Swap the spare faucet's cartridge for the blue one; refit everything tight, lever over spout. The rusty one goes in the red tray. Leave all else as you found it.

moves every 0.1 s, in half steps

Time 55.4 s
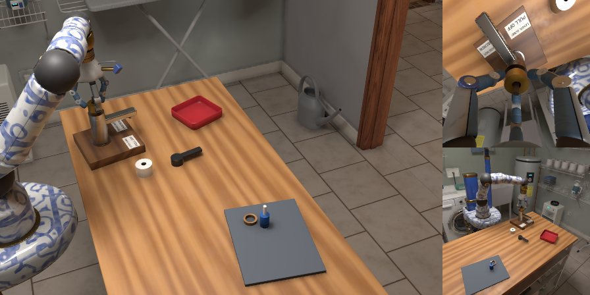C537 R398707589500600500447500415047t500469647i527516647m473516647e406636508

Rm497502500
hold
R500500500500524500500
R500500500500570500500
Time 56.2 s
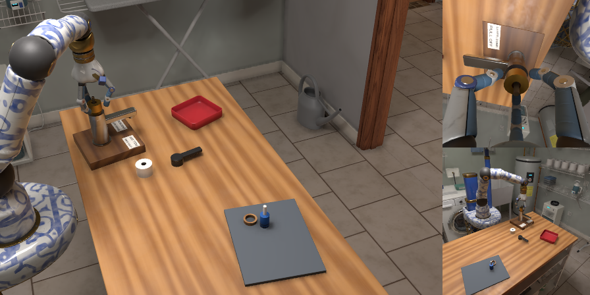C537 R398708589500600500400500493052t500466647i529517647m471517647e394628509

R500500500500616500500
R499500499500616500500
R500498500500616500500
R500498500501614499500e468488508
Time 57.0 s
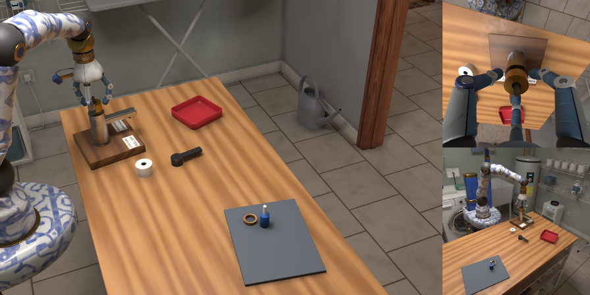C537 R397708589500600500502500600052t500466647i529517647m471517647e378622513

R500500500500616500500
R501500499500616500500
R500500500500590500500
R500500500500546500500
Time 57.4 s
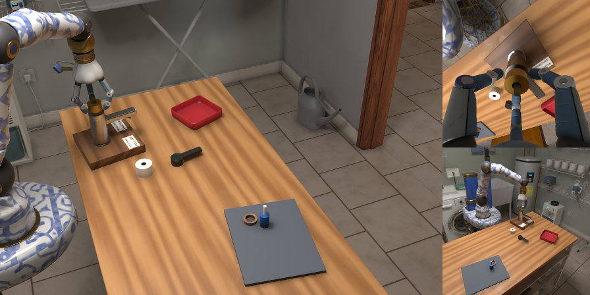C537 R398708589500600500567500574052t500466647i529517647m471517647e374621514

R500500500500514500500
hold
Rt500505500i496497500m505497500
hold
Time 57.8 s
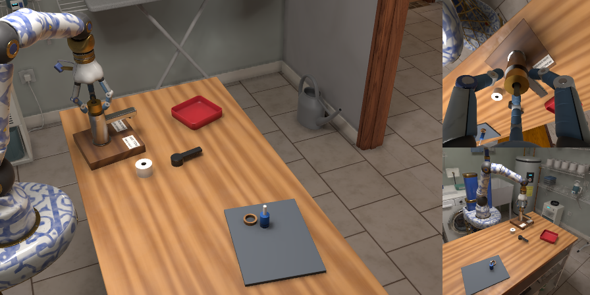C537 R398708589500600500569500573047t500469647i527516647m473516647e374621514

Rt500505500i496497500m505497500
Rt500505500i496498500m505497500
Rt500505500i496498500m505497500
Rt500501500i499500500m502499499
Rt500506498i492495497m509495496
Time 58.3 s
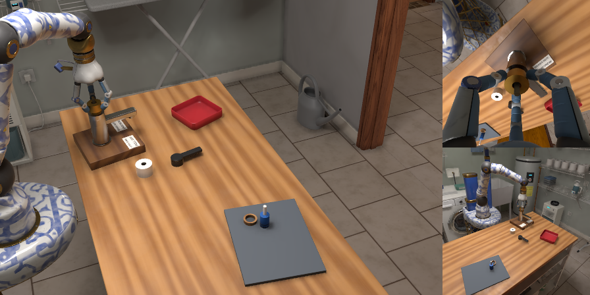C537 R398708589500600500568500573040t500473647i525514647m476514648e374621514

Rt500512495i484491493m517490492
Rt500517492i478488489m522487488
Rm521488489
R500498500500474500500
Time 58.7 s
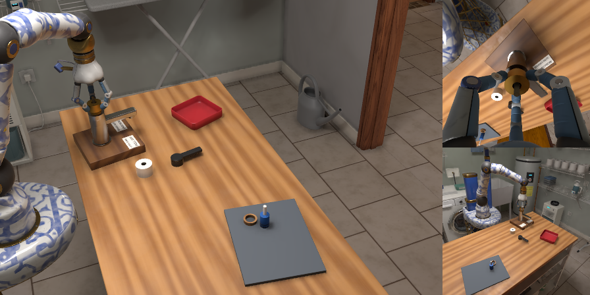C537 R398708589500600500567500574037t500475646i524514646m477513646e374621514

R500498500500430500500t500515494
R500498500500398500500e517504494
R500498500500386500500
R500498500500384500500
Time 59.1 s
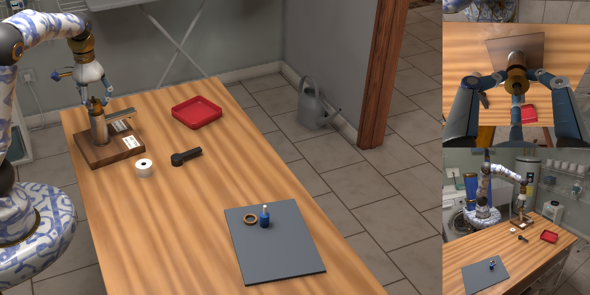C537 R398708589500600500502500600037t500474646i524514646m477513646e377622513

R500500500500384500500
R499500499499384501500e529508492
R499498499499384501500
R500498500500384500500
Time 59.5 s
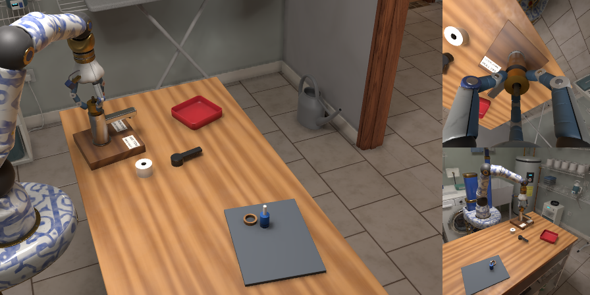C537 R398708589500600500428500569037t500474646i523514646m477513646e382623512

R499498499500384500500m522490490e539514490
R499498499499384501500
R501498499499384501500
R501498501500384500500
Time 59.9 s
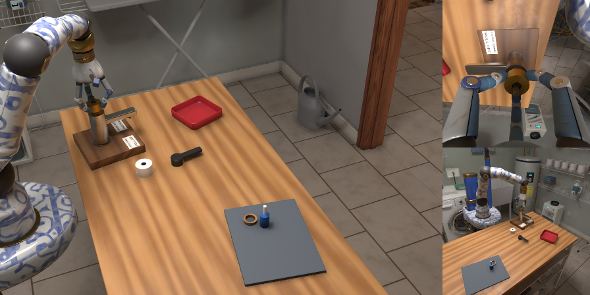C537 R398707589500600500400500492037t500474646i524513646m477513646e391627509

R500498500500384500500
R500500500499384501500
R500500500499384501500
R500498500500410500500e548534495
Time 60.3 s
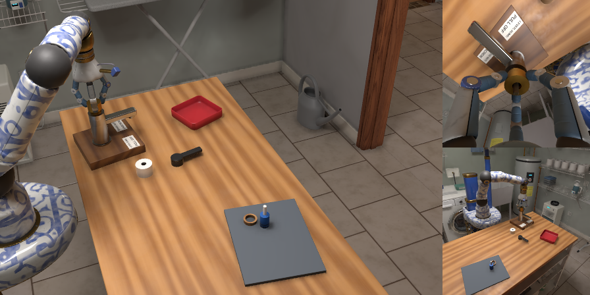C537 R398707589500600500438500422037t500474646i524513646m477513646e402633508

R500498500500454500500
hold
Rt500512495i483491492m519491492
Rt500510496i486493494m516493493
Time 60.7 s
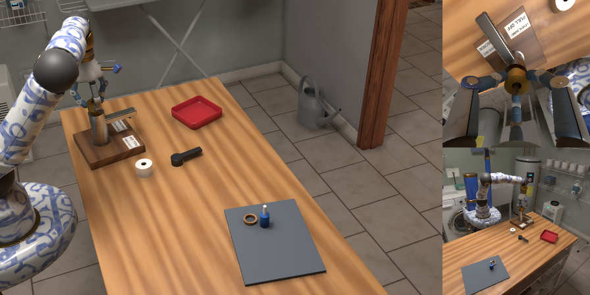C537 R397707589500600500447500415037t500474646i524513646m477513646e405636508

R501498499i485492494
R500496500
Rm515492494
R500496500
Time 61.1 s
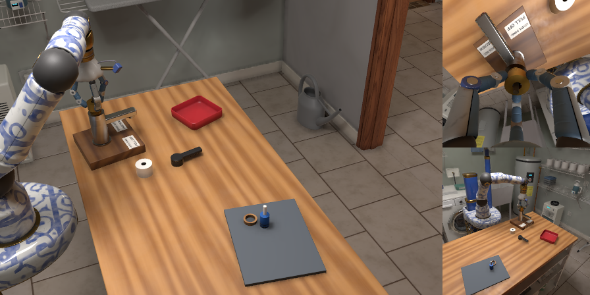C537 R398707589500600500447500415037t500474646i524513646m478514646e405636508

hold
hold
R499500499
R499494499500508500500
R500480500500524500500
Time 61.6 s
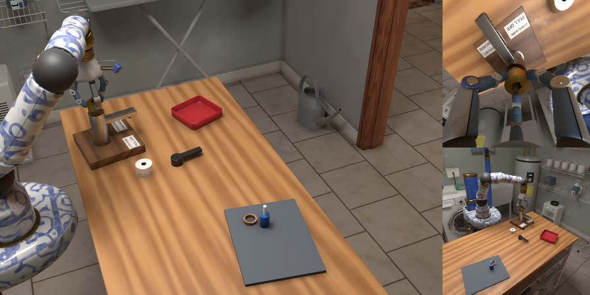C537 R398706589500600500445500416037t500474646i524513646m477514647e404635508

R500462500500536500500
R500444500500540500500t500511496i483492493m516491493
R500440494500540500500t500512495i480491491m518490491
R502446486500538500500t500514494i479490490m520489490
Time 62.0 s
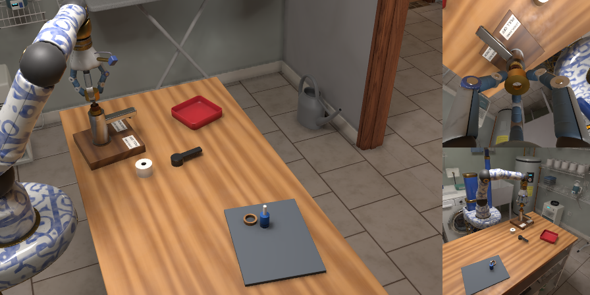C537 R398696589500600500425500434037t500474646i524514646m477514646e398631507

R510464466500538500500t500515494i478489490m521489490
R517486443500540500500
R525502420500540500500
R528506404500540500500
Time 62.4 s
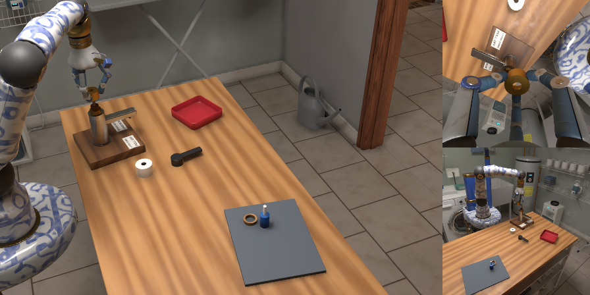C537 R401692578500600501409500458037t500475646i524514646m477513646e391626496

R532512397497538500500
R532522397497538500500
R531538404497540500500
R526558415499540501500
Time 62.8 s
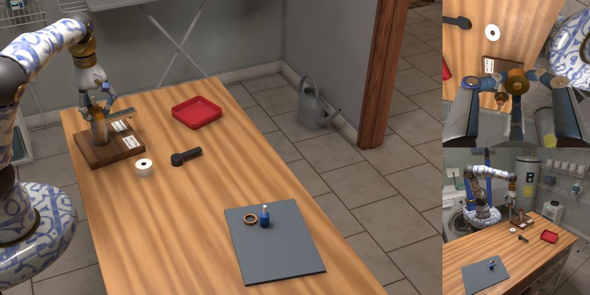C537 R408697557500600501401500485037t500475646i524514646m477513646e386626478

R520578434499538501500
R514594456499538499500
R506602476499540499500e484488518
R501602490499540499500e488482543
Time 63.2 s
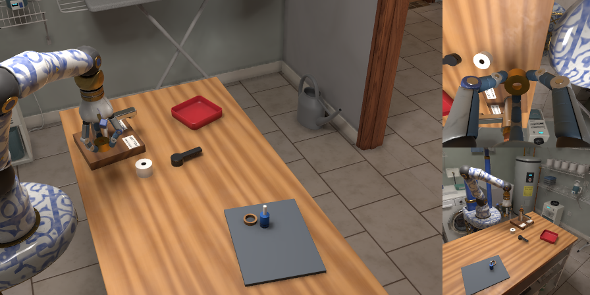C537 R411716547500600500401500514037t500475646i524514646m477513646e384626475

R501596499500540500500e495484553
R503586500501538499500e505490554
R501574501501538499500
R500564500500540497500
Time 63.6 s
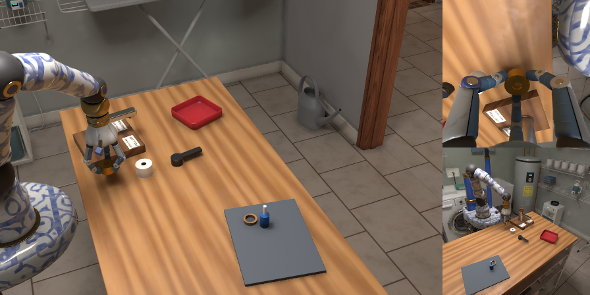C537 R411735546499600500409499541037t500475646i524514646m477513646e385624485

R500554500500532497500
R500544500
R500532500
R500522500
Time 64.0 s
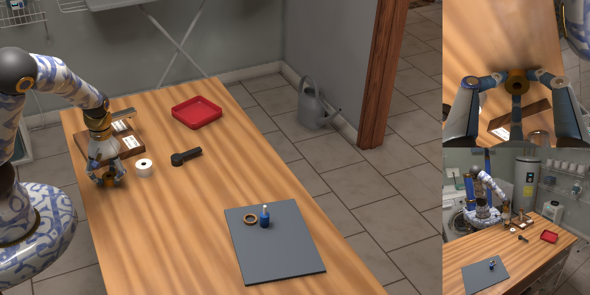C537 R411745546500600500415500553037t500475646i524514646m477513646e390626491

R500512500t500507498i488494496m511495496
R500506500t500501500i499500500m500500501
Rt500499500i501500500m499500500
R500504500t500498500i501501500m499501500
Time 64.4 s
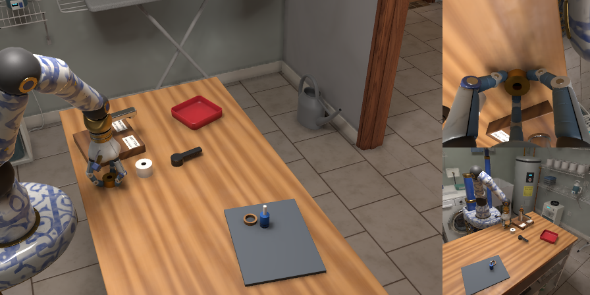C537 R411746547500600500415500553040t500474646i525515646m476514647e391626492

Rt500498500i501501500m499501500
Rt500497500i502501500m498502500
Rt500496500i504502500m495503500
Rt500496500i503502500m494504500
Rt500497500i501501500m494503500
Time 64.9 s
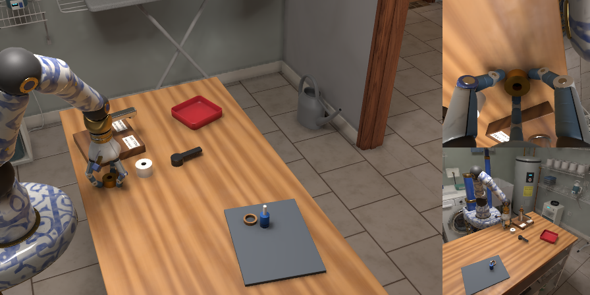C537 R411746547500600500415500553048t500469646i529516646m473516646e391626492

Rm495502500
hold
Rm497501501
hold
Rm499500501
Rm500500501
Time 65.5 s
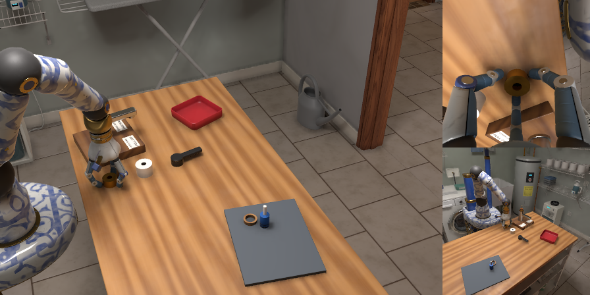C537 R411746547500600500415500553052t500467646i529517647m469518647e391626492

R500494500
R500484500
R500464500t500504500i496498500m505497500
R500440500
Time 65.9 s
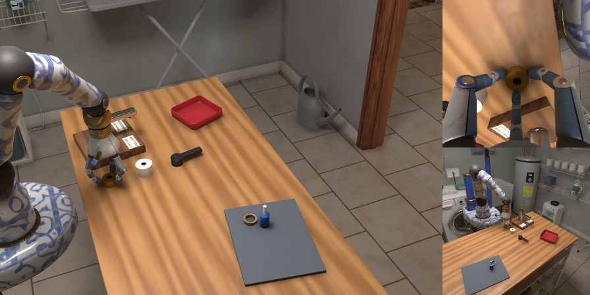C537 R411741547500600500415500553048t500469646i527516647m471517647e388625490

R499420501500510500500t500504500i496498500m506497499
R497406503500524500500e429478483
R496398510499536501500t500507498i491495497m510494496
R494394516500540503500t500502500i497498499m503498499
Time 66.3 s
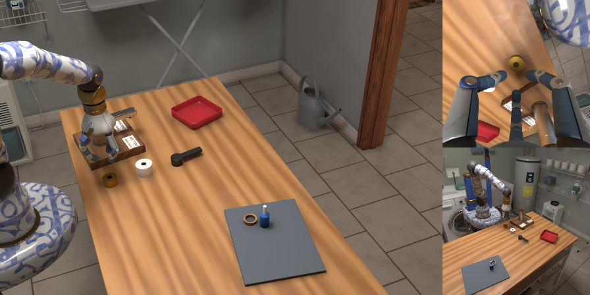C537 R411721548501600500426501568034t500475645i521513645m479512645e374620487

R491396527500540503500t500507498i491494497m509495497
R489400536500540500500t500497501i503502502m497502502
R484412550500540500500e473490529
R479430565500540500500
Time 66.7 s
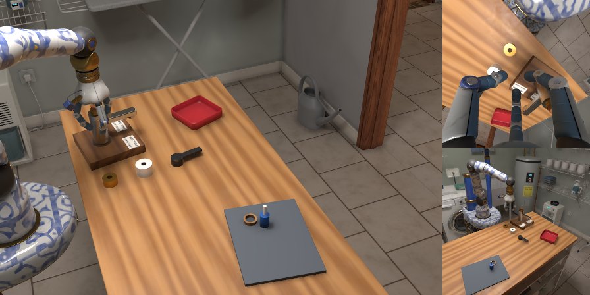C537 R408701556501600500448500586036t500473646i522513646m478513646e368619487

R475450580500540500500
R473468595500540500500
R470484598500540500500i501500500
R471496593501540501500e429512619
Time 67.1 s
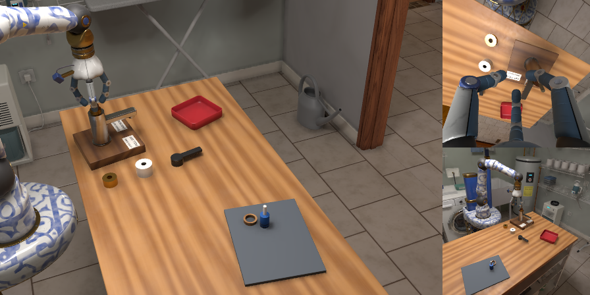C537 R402695575500600499475501597038t500473646i523514647m477513647e356617508

R476504579501540501500e447520596
R482506564503540500500
R485504549501540499500
R492502533500540500500
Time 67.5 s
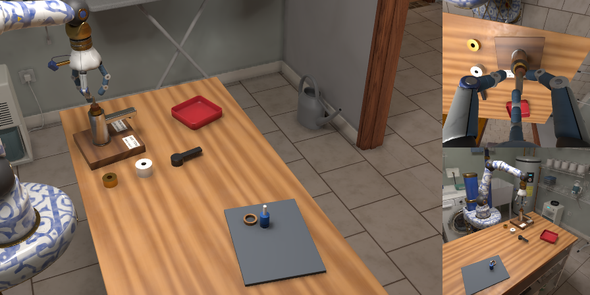C537 R398696587500600499503501600038t500473646i524514647m477513647e347621525

R497500519501530501500
R499500507503516500500
hold
R501500499500500500500
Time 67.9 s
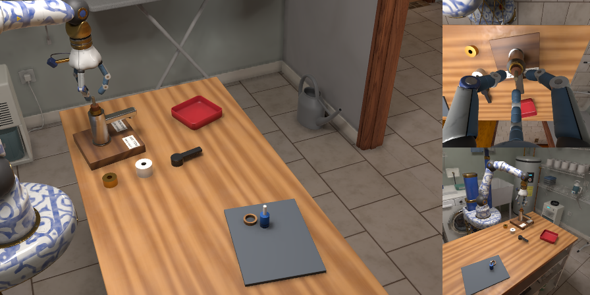C537 R398696589500600500514500599038t500473646i524514647m477513647e345623528

hold
hold
R503508500i498499499m501499499
R506520503t500506498i491495497m508495497
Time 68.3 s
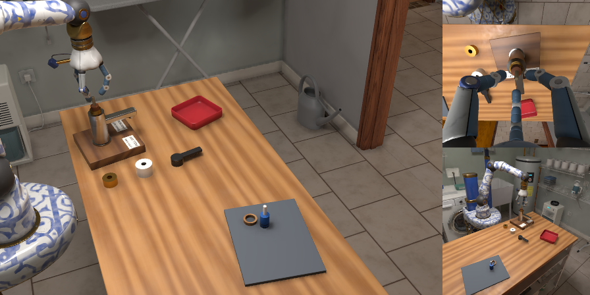C537 R398697589500600500514500599037t500473646i523513646m478513646e345623529

R506534503t500501500i498499500m501499500
R504542501t500505499i494497498m506497498
R501542499t500511496i487492494m513493494
R500536500t500500501i502501501m498502501
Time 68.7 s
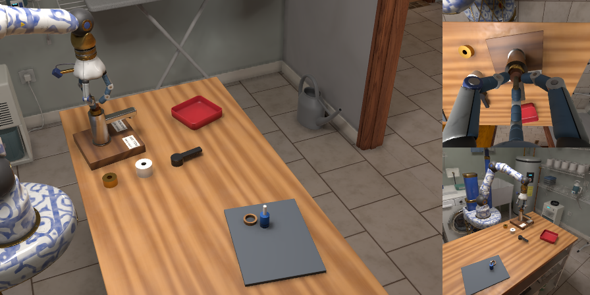C537 R399706589500600500514500599017t500482644i514508643m487508642e345624532

R500526500t500496502
R501520499t500494503i507504504m495503504
R503516500m501499502
hold
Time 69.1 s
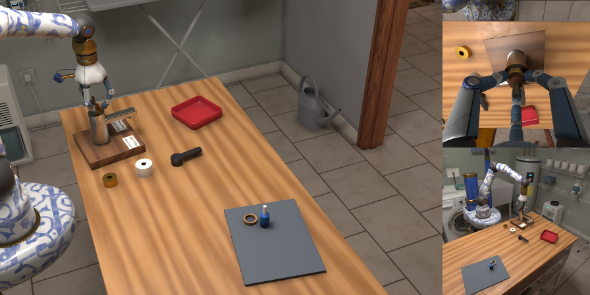C537 R399709589500600500514500599030t500476646i521512647m482511647e344625534

Rm504497500
R500500500m505497500
hold
Rt500505498i494496497m506497497
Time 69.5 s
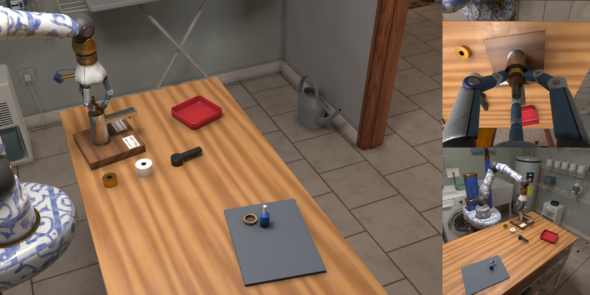C537 R399709589500600500514500599028t500476647i521512647m485509648e344625534

Rt500514494i482490491m516490489
Rt500520491i474485485m524486483
Rt500513494i482489490m518490488
R500502500500508500500i483490491m516491490
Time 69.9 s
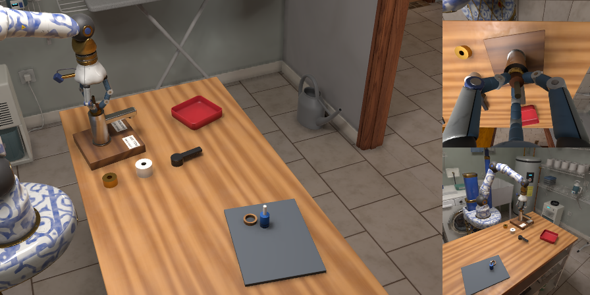C537 R399709589500600500514500599019t500481644i517510645m488506645e344625533

R500500500499546499500t500511495i482489490m517491489e492504506
R500498500499588499500t500512495i481489490m518490489
R499496501499612499500t500513494i480490489m518489488
R496494502499618499500i477492487m517487487
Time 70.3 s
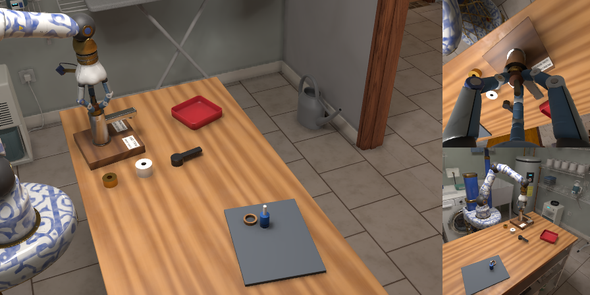C537 R399708589500600500569500573020t500480645i519507645m493511644e341627536

R496492502499618499500t500516493i476491487m516485487
R497492503500618497500t500517491i476489486m513484488
R500492506500618497500t500519490m513485488
R500490506501618499500t500520489i476488485m515486488
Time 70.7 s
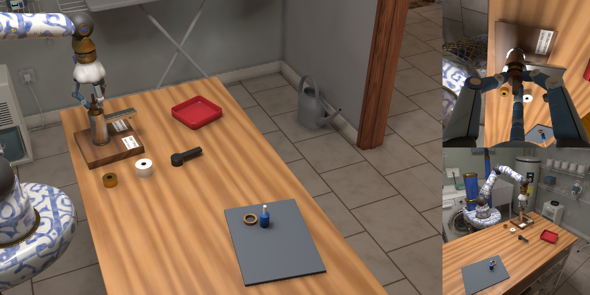C537 R399707589500600499600500498018t500479646i518506645m494508643e333633544

R500490506501618499500
R502490504501618499500t500521489i475487484m516485487
R504492504499618499500
R506492503499604499500
